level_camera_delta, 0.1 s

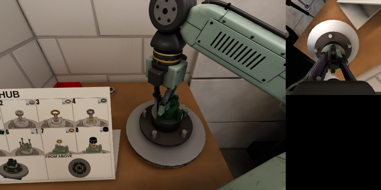R 54 281 284, 0 100 0, -73 0 68, 12. Base. Camera 489, 0 64 76, 100 0 0

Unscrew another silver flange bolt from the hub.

R500500500500478500494 B500500500
